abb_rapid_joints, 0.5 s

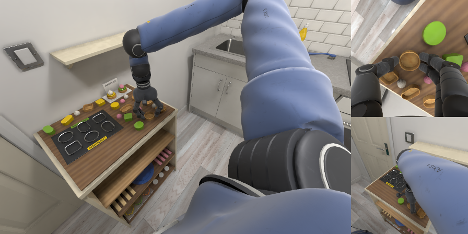R joints 120 50 -124 125 -71 9 107, 625 -295 38, 1 -1 -100, 59 81 0, 50, tips 0 -38 177, 15 33 179, -15 36 179. Torso joints 606. Base. Camera 118 -58 564, 54 -45 -71, -64 -77 0
MoveAbsJ [120.5,49.5,-124.4,124.8,-71.1,9.1,107.2], vmax, fine, tool0;
g_MoveTo 49.7;
Set_thumb [0.0,-37.7,176.8];
Set_index [15.2,33.2,178.7];
Set_middle [-15.2,35.8,178.8];
Set_torso [606.3];
Set_base [0.0,0.0,0.0];

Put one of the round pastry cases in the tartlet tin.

MoveAbsJ [122.1,48.0,-122.3,124.7,-72.4,12.1,105.9], vmax, fine, tool0;
g_MoveTo 32.6;
Set_thumb [0.0,-24.4,173.6];
Set_index [15.2,25.7,175.9];
Set_middle [-15.2,26.9,176.5];
Set_base [0.1,0.0,0.0];
